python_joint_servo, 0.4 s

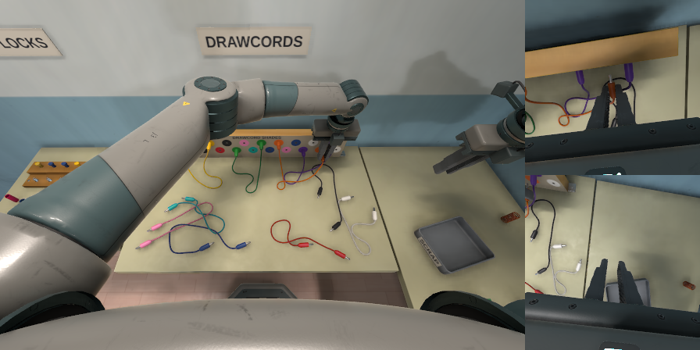R joints 111 89 -112 128 -98 80 -140, 452 -485 206, 21 0 -98, 0 -100 0, 20. L joints 79 -15 -97 62 -103 80 -102, 602 -219 71, 10 1 -100, 0 -100 -1, 12. Torso joints 796. Base. Head 0 56. Camera 126 -5 663, 56 0 -83, 0 -100 0
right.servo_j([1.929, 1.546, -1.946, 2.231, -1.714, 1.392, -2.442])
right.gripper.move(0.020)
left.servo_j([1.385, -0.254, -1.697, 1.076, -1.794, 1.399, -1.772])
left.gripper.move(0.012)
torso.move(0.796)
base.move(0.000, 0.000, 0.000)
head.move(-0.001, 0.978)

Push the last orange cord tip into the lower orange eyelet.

right.servo_j([1.929, 1.547, -1.946, 2.231, -1.714, 1.391, -2.444])
left.servo_j([1.364, -0.265, -1.710, 1.021, -1.809, 1.368, -1.808])
left.gripper.move(0.000)
